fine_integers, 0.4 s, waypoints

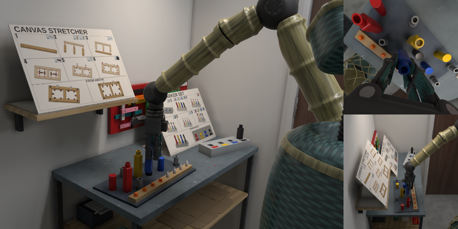R 694 8 924, 0 -1 -100, 63 -78 0, 25. Base. Camera -167 715 1368, 71 -65 -25, -66 -75 5
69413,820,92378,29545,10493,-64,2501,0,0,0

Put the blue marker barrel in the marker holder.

70305,-7096,97281,30177,8537,-121,1451,12,0,-2
